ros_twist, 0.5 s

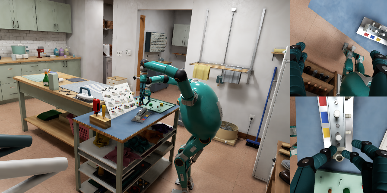R 486 116 947, 4 9 -100, 100 3 4, 19, tips 0 -12 146, 12 34 147, -12 13 147. L 398 425 1156, 0 0 -100, 35 -94 1, 126, tips 0 75 145, 12 -74 147, -12 -74 147. Base. Camera -165 1854 1597, 34 -89 -29, -93 -37 7

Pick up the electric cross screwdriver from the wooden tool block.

right_twist: {linear: {x: 0.042, y: -0.131, z: 0.086}, angular: {x: -0.03, y: 0.02, z: -0.57}}
right_gripper: {position: 0.081}
right_thumb: {thumb_x: 0.000, thumb_y: -0.074, thumb_z: 0.001}
right_index: {index_x: 0.000, index_y: 0.032, index_z: -0.002}
right_middle: {middle_x: 0.000, middle_y: 0.071, middle_z: 0.001}
left_twist: {linear: {x: 0.000, y: 0.000, z: 0.000}, angular: {x: 0.00, y: 0.00, z: 0.00}}
left_gripper: {position: 0.126}
left_thumb: {thumb_x: 0.000, thumb_y: 0.000, thumb_z: 0.000}
left_index: {index_x: 0.000, index_y: 0.000, index_z: 0.000}
left_middle: {middle_x: 0.000, middle_y: 0.000, middle_z: 0.000}
cmd_vel: {linear: {x: 0.000, y: 0.000}, angular: {z: 0.000}}
